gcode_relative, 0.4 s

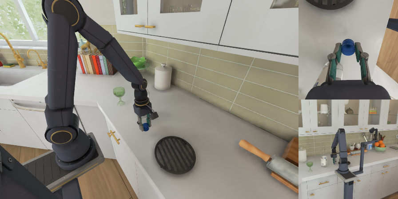R 410 -32 64, 4 -9 -100, -100 1 -4, 33. Camera 164 -389 512, 50 66 -56, 80 -61 0

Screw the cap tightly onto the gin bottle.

G91 G1 X-0.2 Y22.8 Z80.9 A-6.3 B-3.5 C13.8 S0.3
